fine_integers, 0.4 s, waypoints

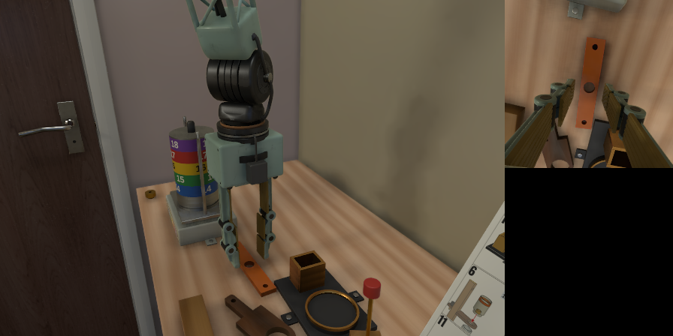R 594 524 848, 0 0 -100, 100 9 0, 50. Camera 408 -43 1273, 31 87 -39, 94 -35 -3
59397,52398,84804,-21184,-23197,15,4971

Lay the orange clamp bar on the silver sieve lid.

59438,52409,82656,-21206,-23154,21,4968
